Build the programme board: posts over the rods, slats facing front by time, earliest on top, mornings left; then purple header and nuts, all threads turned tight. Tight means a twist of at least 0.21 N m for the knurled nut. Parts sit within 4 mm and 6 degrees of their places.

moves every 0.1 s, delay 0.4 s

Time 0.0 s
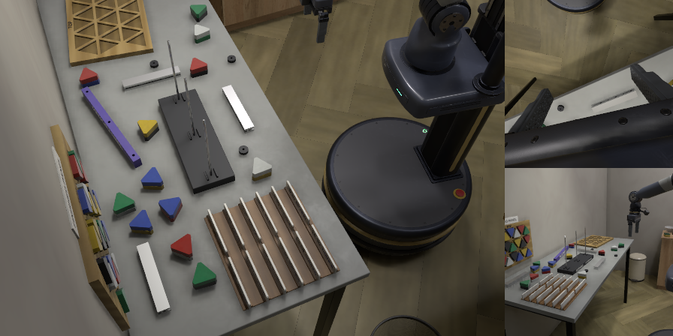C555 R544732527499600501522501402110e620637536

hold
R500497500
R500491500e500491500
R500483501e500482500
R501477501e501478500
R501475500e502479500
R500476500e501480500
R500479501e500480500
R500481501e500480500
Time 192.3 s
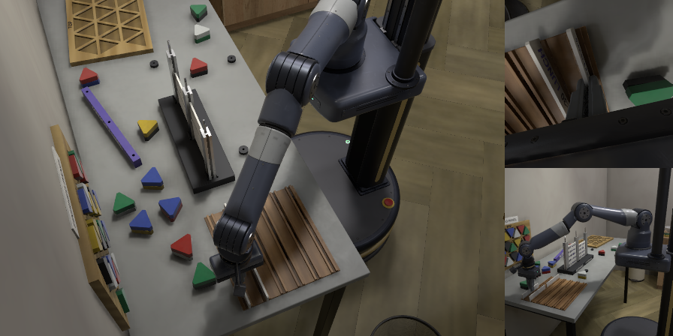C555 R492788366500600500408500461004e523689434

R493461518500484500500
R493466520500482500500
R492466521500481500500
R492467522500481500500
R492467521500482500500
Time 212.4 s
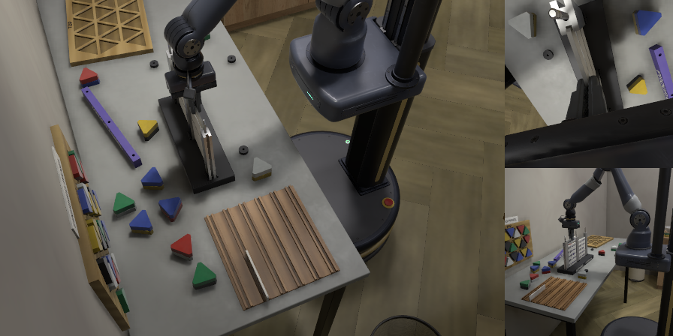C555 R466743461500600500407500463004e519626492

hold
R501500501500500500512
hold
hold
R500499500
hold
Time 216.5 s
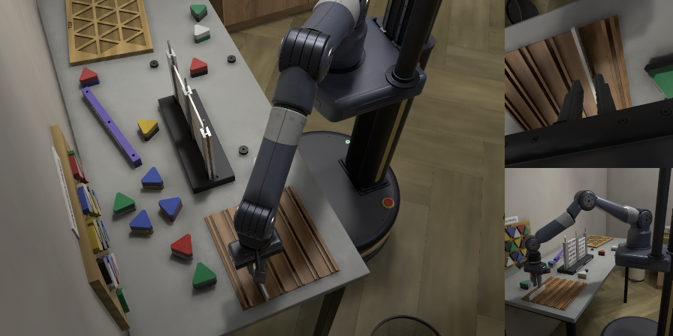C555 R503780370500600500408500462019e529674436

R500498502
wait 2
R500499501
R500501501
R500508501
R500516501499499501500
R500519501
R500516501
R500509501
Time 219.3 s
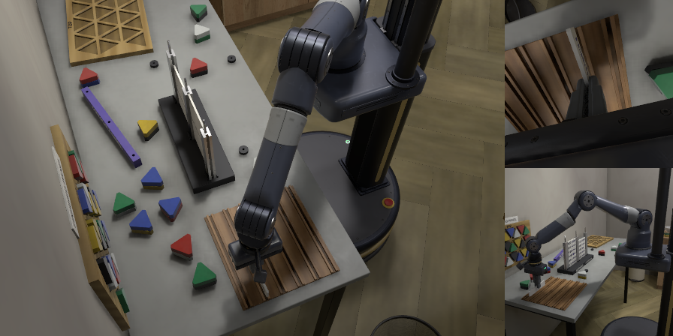C555 R502779371499600500408499460004e529673436

R490465520500481500500
R490466520500481500500
R490466520500481500500
R491466521500481500500
R491466520500481500500
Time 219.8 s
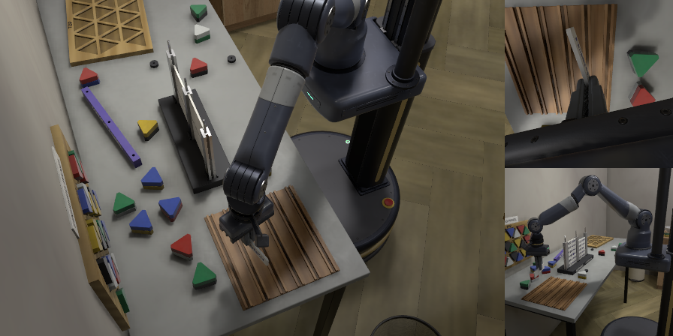C555 R498758379500600499423499436004e528655446

R490467520500481500500
R490467520500481500500
R490467520500482500500
R490468522500481500500
R490471523500481500500
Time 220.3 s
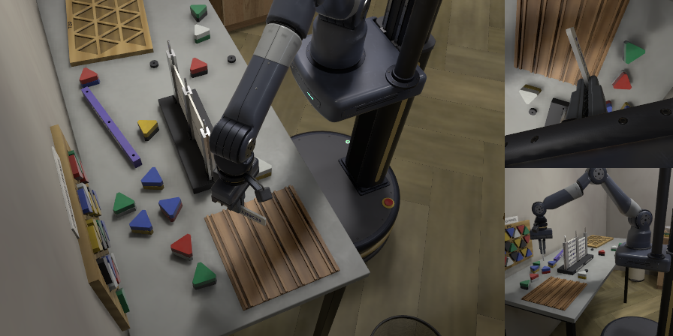C555 R492740390500600499451499413004e528642457

R489472524500481500500
R490476524500481500500
R490479526500481501500
R489481527500481501500
R488484529501481500500
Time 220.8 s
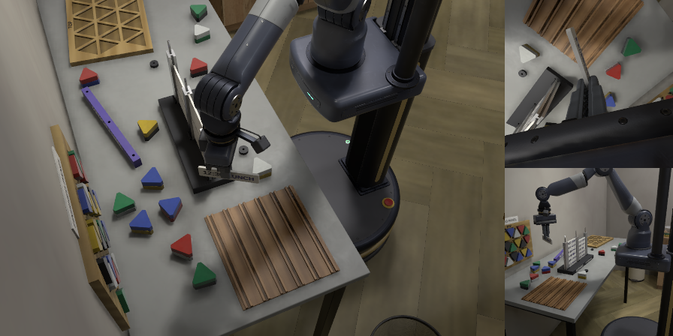C555 R487723401500600499485499401004e529633468

R488486530501481500500
R489489530500482500500
R488491532499481500500
R488495534500481500500
R488497534500481500500
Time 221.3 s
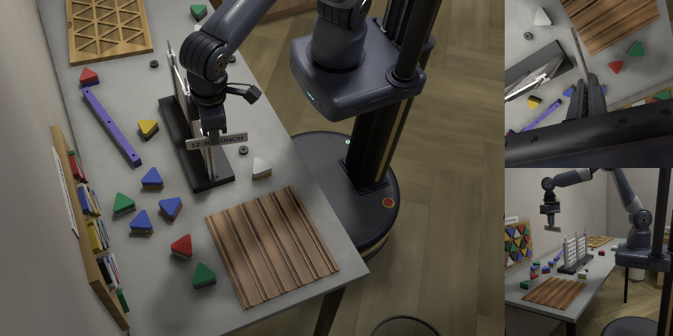C555 R481712415500600499521499402004e530626478

R488498534500481500500
R488499534500481500500
R488500535500481501500
R488501535500481501500
R488501534500481500500
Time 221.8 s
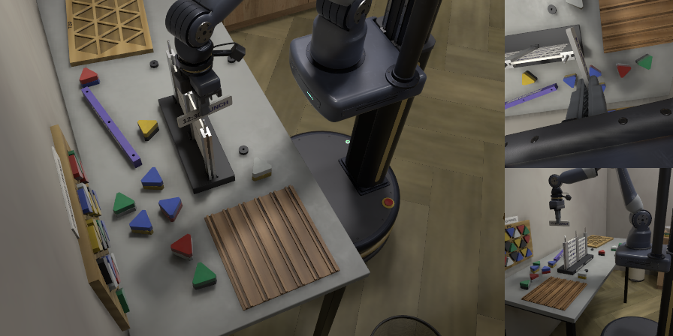C555 R474708432500600499554499416004e531622488

R488502533500481500500
R489503532500482500500
R489504532500482501500
R489506532500481501500
R489507531500481500500
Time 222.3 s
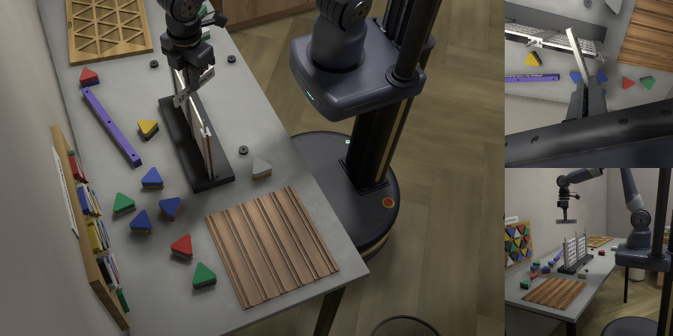C555 R468709451500600499580499440004e532619496

R490507530501481500500
R490508530500481501500
R490509529500481501500
R491510528500481500500
R491511527500481500500
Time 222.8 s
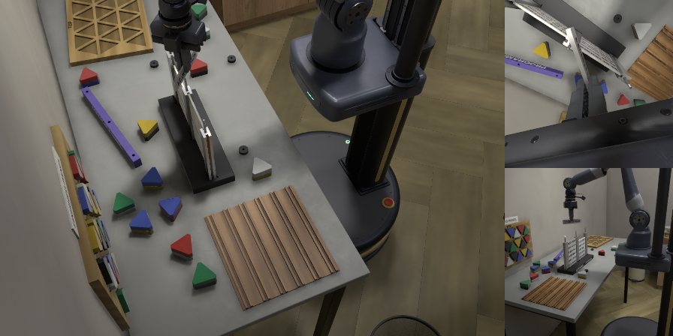C555 R462712467500600499596499471004e531619502

R491512528500481500500
R491512528500481501500
R491511526500482501500
R493509521500486500500
R495506515500489500500
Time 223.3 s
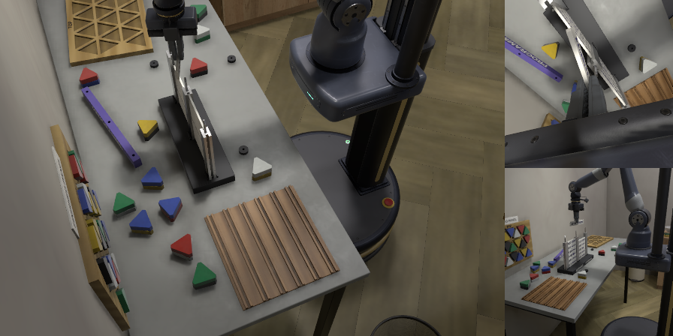C555 R456717483500600499600500506004e527619506

R498502508
hold
hold
R501500500
R501501500
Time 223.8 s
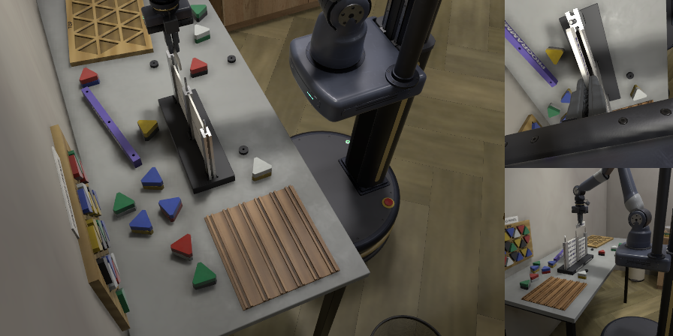C555 R452723495500600499594500535004e523621509

R503508497
R505516494500500501500
R504525495
R502529499
R500524501
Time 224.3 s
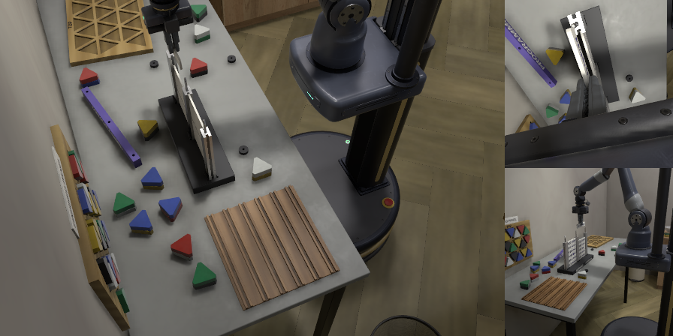C555 R452724496500600500593500536004e523621509

R500516501
R501513501
R501512501
R501512501
R500512500
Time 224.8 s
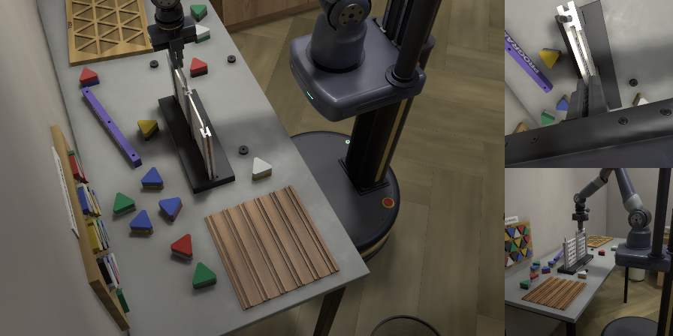C555 R453736494500600500593501536004e517624507

R500511500
R501510500
R501506501
hold
R501501501500500500500
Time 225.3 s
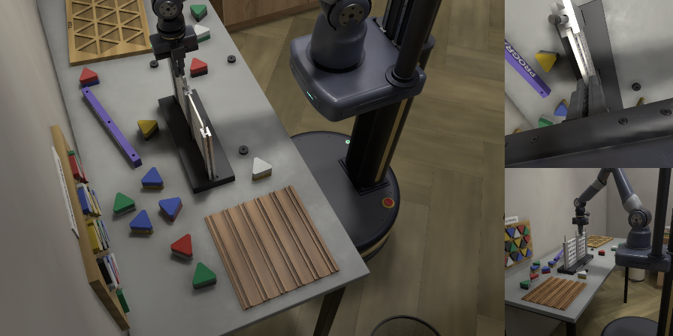C555 R453743494499600499593501536004e513626506

hold
R500499500
hold
hold
R501500501
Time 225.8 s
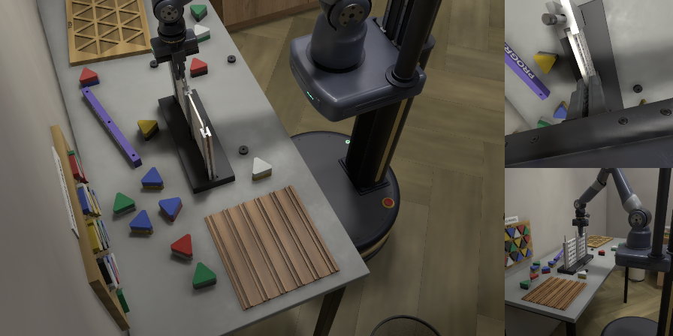C555 R453745494499600500593501536004e512627506

R501500501500500500512
hold
R501501500
hold
hold
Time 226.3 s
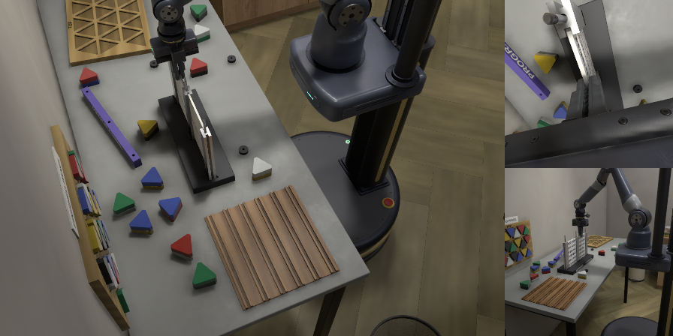C555 R453745494499600500593501536004e512627506

hold
R500498501
R500491501
R500482500
R494478498
R485480494
R471486489
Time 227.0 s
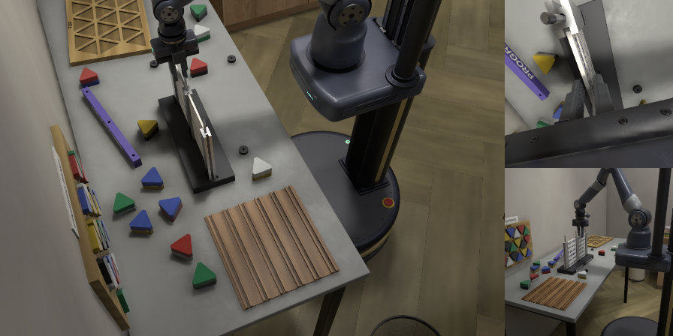C555 R453746494499600500593500536016e512627506

R460493484
R455500482500499500500
R456505483500498500506
R461518487499497500500
R467532490499495500505
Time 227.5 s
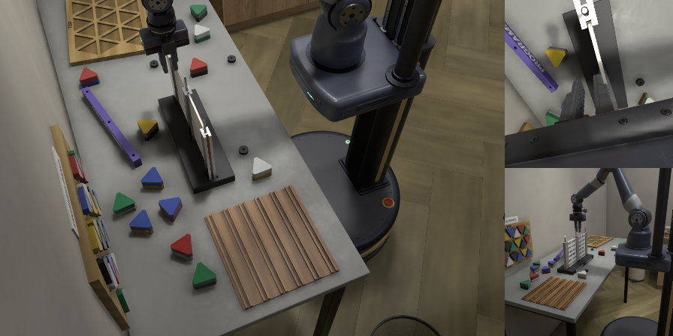C555 R446736491499600500593501536016e512627505

R472542493500493501500
R474544494500492501505
R475545495500492501500
R474546495500493500504
R474545494499493500500
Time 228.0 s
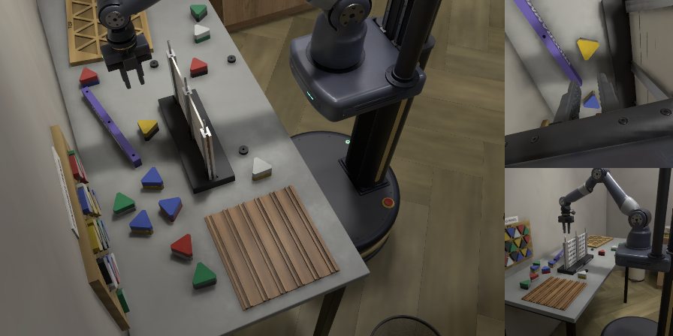C555 R424743483501600500591500541026e495642500

R476543494499493501500
R482538496500494501500
R490528498
R497516500500499501500
hold
